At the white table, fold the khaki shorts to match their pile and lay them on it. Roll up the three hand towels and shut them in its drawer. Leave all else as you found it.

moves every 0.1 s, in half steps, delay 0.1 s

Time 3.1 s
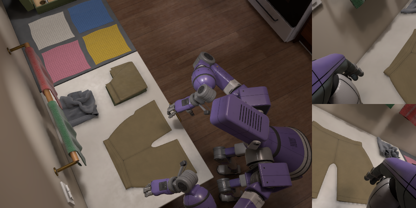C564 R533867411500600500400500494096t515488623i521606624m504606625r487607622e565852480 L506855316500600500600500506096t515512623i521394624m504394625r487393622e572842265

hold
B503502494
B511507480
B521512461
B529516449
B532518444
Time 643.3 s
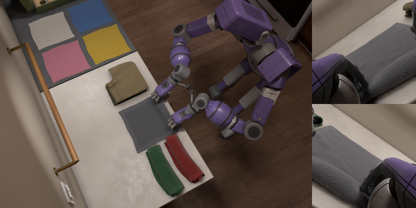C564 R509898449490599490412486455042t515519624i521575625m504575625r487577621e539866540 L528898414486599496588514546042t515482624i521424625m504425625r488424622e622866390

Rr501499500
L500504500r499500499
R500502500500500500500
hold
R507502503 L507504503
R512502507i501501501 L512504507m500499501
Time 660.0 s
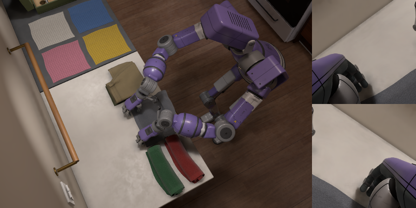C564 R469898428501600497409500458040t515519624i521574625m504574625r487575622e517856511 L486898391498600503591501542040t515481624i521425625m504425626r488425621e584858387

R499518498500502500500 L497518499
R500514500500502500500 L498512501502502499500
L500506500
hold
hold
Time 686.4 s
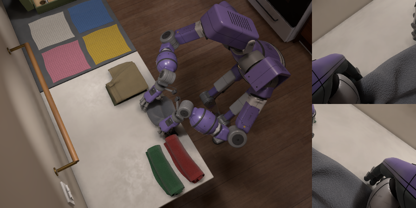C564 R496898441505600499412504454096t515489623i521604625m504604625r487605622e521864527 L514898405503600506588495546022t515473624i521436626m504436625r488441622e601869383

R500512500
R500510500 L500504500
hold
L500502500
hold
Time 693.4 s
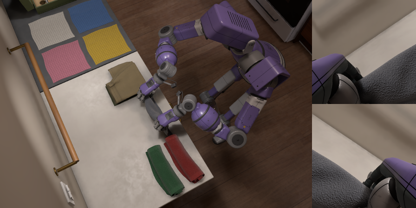C564 R485878439479597485414475455022t516526625i521562625m504563625r488558622e518858531 L505878402476597491586525545021t515472624i521436626m504436625r488441622e599865381

R469482487492500517500 L468482485491500516500
R470484484491500518500 L470486484492500517500
R469488482491500518500 L469488482491500518500
R469492482490500517500 L469490482491500518500e500498500
R471494486491500516500 L471494486491500516500
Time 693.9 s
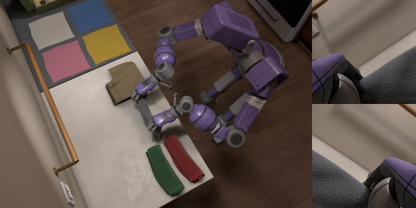C564 R475874435464591478419458458022t516526625i521562625m504563625r488558622e518859530 L496874397461591484580542542021t515472624i521436626m504436625r488441622e598865381

R475496488494500513500 L476496485492500513500
R482498491495500511500 L482498491495500511500
R488498493 L488498493497500507500
R493500497498500504500 L493500497
hold
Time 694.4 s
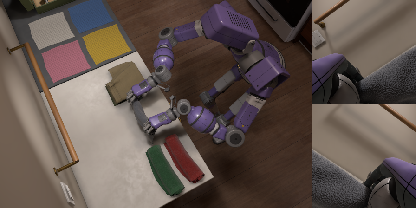C564 R471873433458587474423451460021t516526625i521562625m504563625r488558622e519860529 L491873395455587480577550540021t515472624i521436626m504436625r488441622e597865382

hold
hold
hold
hold
hold
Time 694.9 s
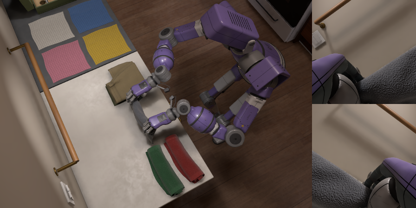C564 R471873433457586474423450460021t516526625i521562625m504563625r488558622e519860529 L491873395455587480577550540021t515472624i521436626m504436625r488441622e597865382

hold
hold
R503504501498500501500 L503504501499500503500
R507510503498500504500 L507510503498500504500
R511518505496500505500 L511518505497500507500
R512522507496500505500 L512520507497500507500
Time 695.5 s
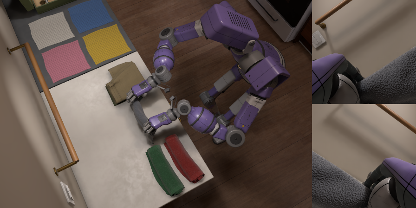C564 R471874433456585473424448461021t516526625i521562625m504563625r488558622e520862530 L491875395453586479576552540021t515472624i521436626m504436625r488441622e599867383

R516524509498500504500e508510516 L516524509498500504500
R517524510499500503500 L518524509
R518522509 L518524509
R518524509 L518524509
R519522511502500499500 L518522509
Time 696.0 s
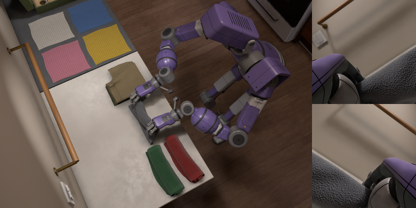C564 R476881435453584472426446461021t516526625i521562625m504563625r488558622e523865534 L496881397451584478575554539021t515472624i521436626m504436625r488441622e605871383

R519522511 L519522511502500499500
R519522511501500497500 L519520511501500497500
R521520510502500496500 L521520510502500496500e514502496
R521518510503500493500 L522520512503500493500
R522520512505500489500 L522520512505500489500
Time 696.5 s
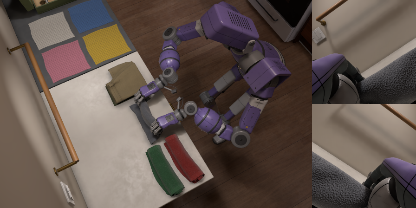C564 R482887438456586473424449460021t516526625i521562625m504563625r488558622e525868537 L502887400453586479576551540021t515472624i521436626m504436625r488441622e609873383

R522520512508500487500 L521518513507500488500
R519518511509500484500 L521518510509500484500
R517516510509500484500 L518516509508500483500
R516514509509500482500e490490499 L516514509509500482500
R514512507511500481500 L514512507511500481500
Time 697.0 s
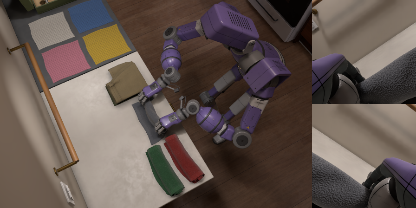C564 R488892442469593480418463457021t516526625i521562625m504563625r488558622e525867537 L508892404466593486582537543021t515472624i521436626m504436625r488441622e609873383

R514510507512500478500 L514510507512500478500
R512510507512500475500 L511510505512500475500
R509510506514500474500 L508510504515500473500
R505508504515500473500 L505508504515500473500e472482497
R503506501515500473500 L503506501514500474500
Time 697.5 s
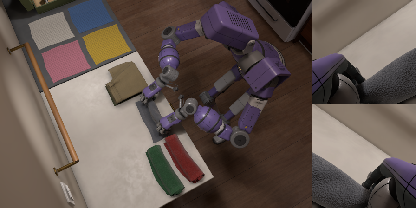C564 R491895444488599490412485454021t515526625i521562625m504563625r488557622e522864534 L511895405485599497588514546021t515472624i521436626m504436625r488441622e604870383

R499504498514500474500 L500506500513500472500
R496506498514500474500 L497506499514500474500
R495506496514500474500 L495504496514500474500
R495504496514500474500 L495504496512500475500
R493504497512500475500e487480470 L493504497512500475500
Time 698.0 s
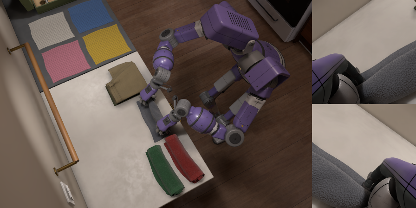C564 R492897443516599505412516454021t515526625i521562625m504563625r488557622e519861526 L512897405513599510587484546021t515472624i521436626m504436625r488441622e595866384

R493504497512500478500 L492504496513500477500
R493504497512500478500 L492504496513500479500
R492502496509500482500 L493504497509500482500
R493500497507500488500 L494500499506500487500
R496500498504500492500 L496500498504500492500
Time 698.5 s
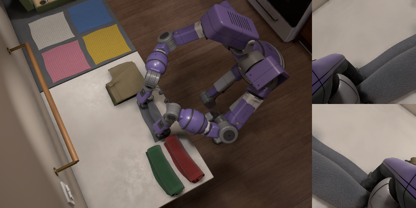C564 R490897443532594513417535457021t515526625i521562625m504563625r488557622e517857518 L511897405529594519583465543021t515472624i521436626m504436625r488441622e587862387

hold
hold
hold
R500498500498500501500t500501500i500502501m500502501r499502501 L500498500498500501500t500501500i500498500m500497500r500497500
R500498500498500504500t499490500i500514502m500514502r499516502 L499498498498500504500t500512501i500487501m500486501r499484502
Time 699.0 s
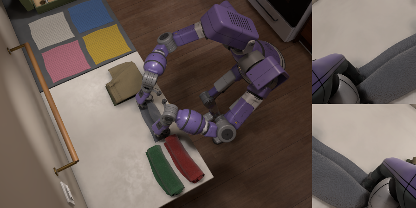C564 R490897443534593514418537457022t515526625i521562625m504563625r488558622e517857518 L510897405531593520582463543021t515472624i521436626m504436625r488441622e586862387

R500496500498500504500t500478500i500527501m500522502r500529501 L499496498498500504500t500524501i500474501m500479501r499471501
R500496500498500504500t500475499i500528499m500524500r501531499 L500496500498500504500t500526500i500473499m500477500r500469499
R497496499498500504500m500519499 L500496500496500505500m500482499
R499498498499500506500r500511498 L500498500496500505500i500493499
R500498500497500507500m500505499 L500496500498500504500
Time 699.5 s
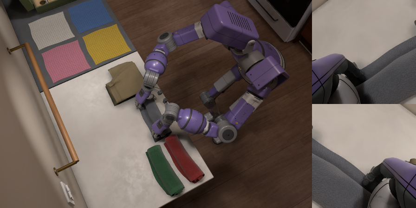C564 R490896443530594512416533456078t515500624i521593625m504593626r488593622e517857519 L510896405527595518584468544078t515500625i521406625m504407625r487406622e588863387

R500498500 L500496500498500504500r500499500
R500496500498500504500 L500496500499500506500
R502496499498500504500 L500498500499500506500
R501498502498500504500 L500498500498500504500
R500498500496500505500 L500498500498500504500
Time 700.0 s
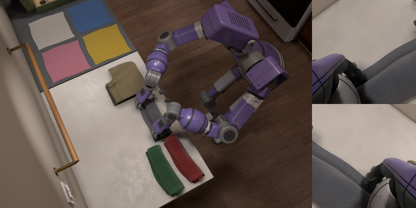C564 R490895443526596510415528456080t515499624i521594625m504594625r487595621e517858520 L510895405523596516585472544080t515501624i521406626m504406625r487405622e589863386

R500496500496500505500 L500496500498500504500
R500496500498500504500 L500496500496500505500
R500496500498500504500 L500498500496500505500
R500498500498500504500 L501498502498500504500
R501498502499500506500 L501496502498500504500
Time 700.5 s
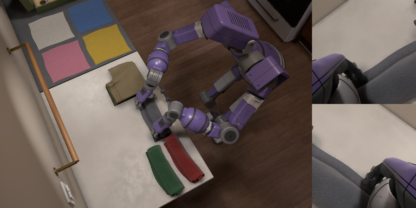C564 R490895442522597507414523455080t515499624i521594625m504594625r487595621e517858522 L510895405519597514586477545080t515501624i521406626m504406625r487405622e590864386

R501498502499500506500 L500496500498500504500
R500498500 L502498499499500503500
hold
hold
hold
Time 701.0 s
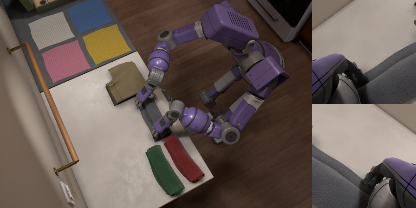C564 R490894443520598507413521455080t515499624i521594625m504594625r487595621e517858523 L510894405517598513587479545080t515501624i521406626m504406625r487405622e591864385

R502492499498500504500 L500494500498500504500
R503484501496500508500 L501484502496500508500
R505476504492500513500 L504476502493500512500
R506470506491500516500 L507470503491500516500
R512466507491500518500 L512466507491500518500e520498484
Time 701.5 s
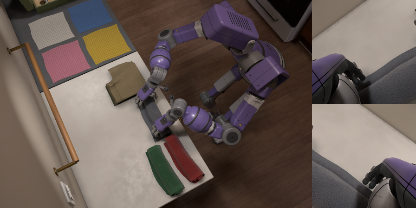C564 R490888443510600501412509454080t515499624i521594625m504594625r487595621e517858526 L511888405507600507588491546080t515501624i521406626m504406625r487405622e593864384

R517466508491500518500 L516466509490500521500e523498484
R518472509491500516500 L518472509491500518500
R517476510493500514500 L518478509492500513500
R513484508495500511500 L516484509496500508500
R511490505497500507500 L512488507497500507500
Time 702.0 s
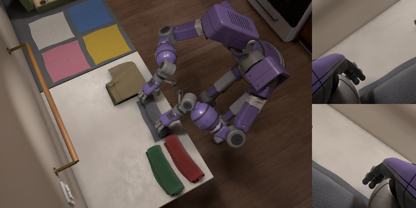C564 R494882445497600495412495454080t515499624i521594625m504594625r487595621e518858531 L514882407494600501589505546080t515501624i521406626m504406625r487405622e599864381

R507496503498500504500
hold
hold
R500500500
hold
B499503500
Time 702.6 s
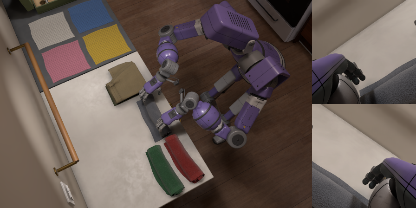C564 R495882445495600494412493454080t515499624i521594625m504594625r487595621e518859532 L515882407492600500588507546080t515501624i521406626m504406625r487405622e599865380

B496509500
B493515500
B490521500
B487527500
B486530500
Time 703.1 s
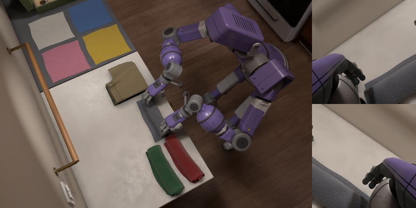C564 R504882438495600494412493454080t515499624i521594625m504594625r487595621e526859526 L524882400492600500588507546080t515501624i521406626m504406625r487405622e607865375

B485533500
B484535500
B483535500
B484535500
B485533500
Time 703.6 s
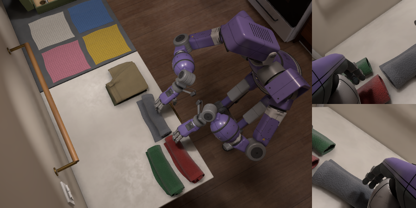C564 R521882426495600494412493454080t515499624i521594625m504594625r487595621e542859514 L541882388492600500588507546080t515501624i521406626m504406625r487405622e623865362

B486530500
B488526500
B490521500
B493515500
B496509500
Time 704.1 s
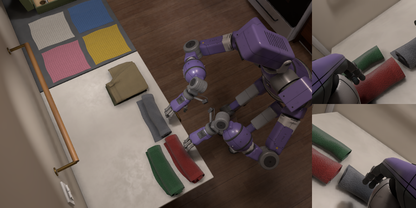C564 R530882418495600494412493454080t515499624i521594625m504594625r487595621e554859505 L551882380492600500588507546080t515501624i521406626m504406625r487405622e635865354

hold
hold
hold
hold
hold
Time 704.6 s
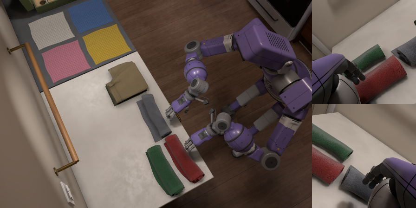C564 R531882418495600494412493454080t515499624i521594625m504594625r487595621e554859505 L551882380492600500588507546080t515501624i521406626m504406625r487405622e635865353

R503502512498500504500t500505500i500496500m500496500r500496500
R507506524496500508500t500510500i500490500m500491500r500490500
R510510539493500512500t500513500i500488500m500488500r500488500
R512516547491500516500t500512500i500488500m500488500r500488500
R514520553489500519500t500506500i500498500r500494500
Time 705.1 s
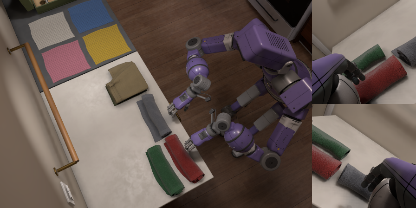C564 R532884425487598489413483454055t515511624i521581625m504582625r488582621e558860515 L551882380492600500588507546080t515501624i521406626m504406625r487405622e635865353

R517522554490500521500t500510500i499494500m500498500r500495500
R516524549490500521500t500499500i500498500m500498500r500498500
R517526544488500522500t500503500i500495500m500496500r500496500
R518530541487500523500t501512498i500493499m500494499
R516530538488500522500t500501500i500498500m500498500r500498500
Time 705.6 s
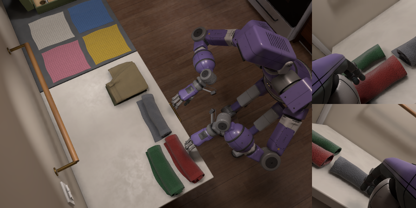C564 R536890437467592479419461457041t515519624i521575625m504576625r488576622e568862534 L551882380492600500588507546080t515501624i521406626m504406625r487405622e635865353

R516534535490502524500t500508499i500495500m500497500e538502546
R518536534489502527500t499495501i500502501m500501501e537504538
R518538531489502527500i500502500m500501500
R516540528489502527500
R512544521489502527500
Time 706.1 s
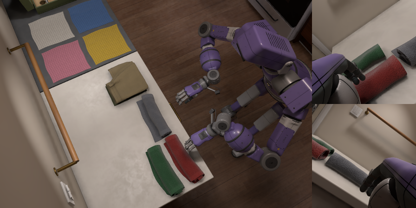C564 R540899446446579471430439464041t515519625i521575625m504575625r488576622e579864544 L551882380492600500588507546080t515501624i521406626m504406625r487405622e635865353

R510548515489502527500
R504548507490500524500
R503550501488500522500
R499548498491500518500
R496540498493500514500
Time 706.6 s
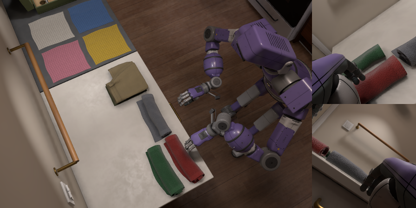C564 R541912447431563464445422471042t515519625i521575625m504576625r488576622e587872542 L551882380492600500588507546080t515501624i521406626m504406625r487405622e635865353

R496530498495500511500
R496522498497500507500
hold
hold
R500500500500500500500
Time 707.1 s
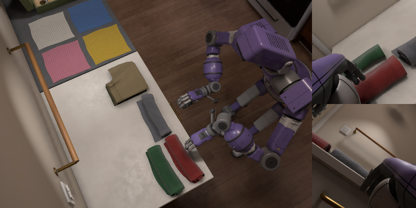C564 R540916447427558462449418473042t515519625i521575625m504576625r488576622e588876540 L551882380492600500588507546080t515501624i521406626m504406625r487405622e635865353

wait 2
R498504497498500504500t500504500i500497500m500497500r500497500
R494510494496500505500t501506499i500498500m500499500r500496500e496506486
R490514492496500508500t502519496i500491498m500495499
R486518490496500508500t500501500i500499500m500499500
R488520489496500508500t500510498i500493499m500496499
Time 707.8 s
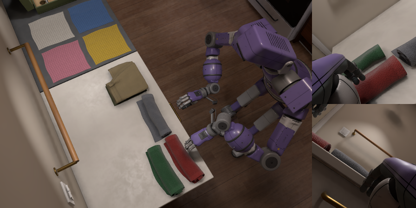C564 R538919446425553461453415475026t516530623i521569624m504572625r488572622e588878536 L551882380492600500588507546080t515501624i521406626m504406625r487405622e635864353

R485518488496500508500t499491502i500502501m500499501
R483518485497500507500
R480518485
R481516486499500503500t500497500
R479516487
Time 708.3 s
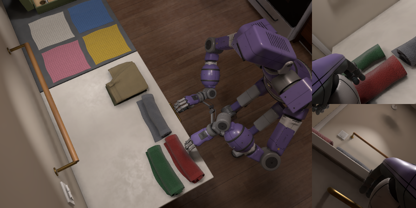C564 R534923442422548459458412478033t515523625i521571625m504571626r488572622e588882529 L551882380492600500588507546080t515501624i521406626m504406625r487405622e635864353

R482512488
R484510491
R488506493
R492504496
R496502498
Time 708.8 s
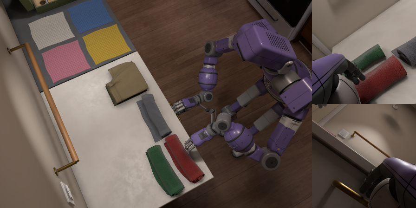C564 R530926439422547459458412478033t515522624i521571625m504571626r488572622e587883526 L551882380492600500588507546080t515501624i521406626m504406625r487405622e635864353

hold
R500500500
hold
Rt500502500i500498500m500496500r500497500
Rt500505500i500495500m500494500r500495500
Rr500495500
Rt500504500i500495500m500494499r500495500
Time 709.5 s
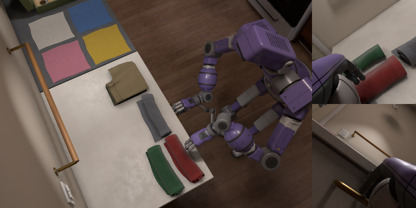C564 R529926439422547459458412478027t515525624i521568625m504567626r488568622e587883525 L551882380492600500588507546080t515501624i521406626m504406625r487405622e635864353

Rt500504500i500495500m500494499r500495500
Ri500495500m500495500r500495500
Rt500504500i500495500m500496500r500495500
Rt500504500i500495500m500496500r500495500
Rt500504500i500495500m500495500r500495500
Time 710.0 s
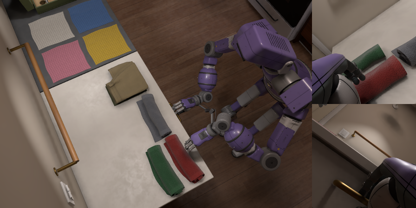C564 R529926439422547459458412478014t515531624i521560625m504559625r488561622e587883526 L551882380492600500588507546080t515501624i521406626m504406625r487405622e635864353

Rt500504500i500495500m500495500r500495500
Rt500504500i500495500m500495500r500495500
Rt500504500i500494500m500495500r500495500
Rt500504500r500496500
R500500500498500501500t500501500m500499500r500497500
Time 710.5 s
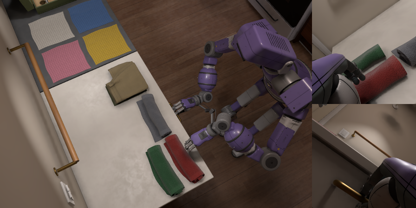C564 R529926439422547459458412478000t515536625i521552626m504551625r488553622e587883526 L551882380492600500588507546080t515501624i521406626m504406625r487405622e635864353

Rt501511496i499494497m500498498r500494500
Rt503526488i498485493m501494496
Rt505538479i498479488m501490494r501493497
Rt505536479i499479488r502491496
Rr502492496
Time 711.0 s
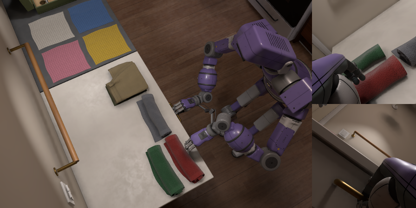C564 R529927439422547459459412478000t515541623i519549624m504547623r487549622e587884525 L551882379492600500588507546080t515501624i521406626m504406625r487405622e635864353

Ri499479489
Rt505534481m501493497
hold
Ri498478488m501493496
Ri498477488m501493496
hold
Rt506535481
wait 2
Rt506536480r501493496
Ri498476487m500493496
hold
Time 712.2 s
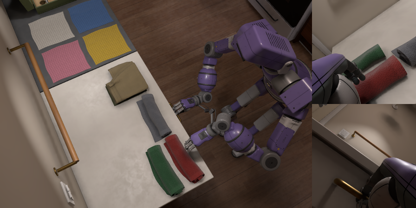C564 R529927439422547459459412478000t516541623i521549625m505545623r487548622e587884525 L551882380492600500588507546080t515501624i521406626m504406625r487405622e635864353

Rr502492496
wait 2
R508496502
R512496504
R516496506
R518496509t505536480
